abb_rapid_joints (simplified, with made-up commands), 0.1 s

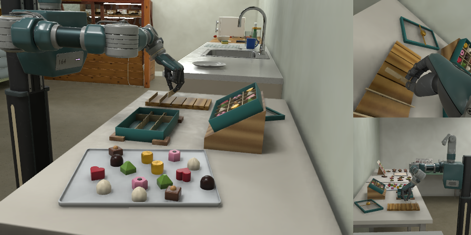R joints 89 -14 -92 97 -128 95 -81, 390 278 68, 0 1 -100, 98 19 0, 0, tips 15 39 125, 24 54 126, 6 54 125, -10 40 63, -21 39 57. Torso joints 637. Base. Camera 992 -927 352, -42 86 -29, 90 44 3
MoveAbsJ [88.8,-14.1,-91.6,97.3,-128.0,95.2,-80.6], v10, fine, tool0;
g_MoveTo 0.3;
Set_thumb [15.0,39.1,124.7];
Set_index [23.7,54.4,125.5];
Set_middle [6.3,54.3,125.2];
Set_ring [-9.5,40.2,62.9];
Set_little [-20.9,39.1,56.6];
Set_torso [636.8];
Set_base [0.0,0.0,0.0];

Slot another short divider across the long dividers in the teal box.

MoveAbsJ [90.1,-11.7,-90.3,99.9,-125.5,101.1,-73.9], v200, fine, tool0;
g_MoveTo 0.0;
Set_thumb [15.2,41.6,124.5];
Set_index [23.6,53.2,124.9];
Set_middle [5.9,53.1,124.9];
Set_ring [-9.7,40.6,63.3];
Set_little [-21.0,39.1,57.0];
